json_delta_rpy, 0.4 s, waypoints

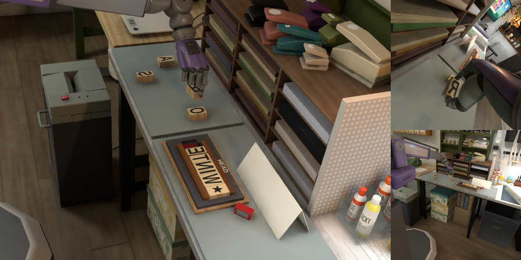R 722 -203 831, -1 -1 -100, -2 -100 1, 24, tips 15 16 122, 15 77 123, 6 33 77, -8 29 70, -17 31 61. Base. Camera 75 -1214 1613, 43 66 -61, 87 -49 8

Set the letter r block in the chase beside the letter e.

{"arm": {"position": {"x": -19.6, "y": -34.8, "z": 0.0}, "rotation": {"roll": -1.6, "pitch": 0.5, "yaw": 17.4}, "grip": 0.10, "thumb": {"thumb_x": 0.8, "thumb_y": 5.8, "thumb_z": -0.6}, "index": {"index_x": 0.9, "index_y": -5.6, "index_z": 0.4}, "middle": {"middle_x": 0.0, "middle_y": 0.3, "middle_z": -1.4}, "ring": {"ring_x": 0.1, "ring_y": 0.1, "ring_z": -3.4}, "little": {"little_x": 0.5, "little_y": 0.1, "little_z": 0.2}}, "base": {"forward": -0.2, "left": 0.0, "turn_left": 0.0}}
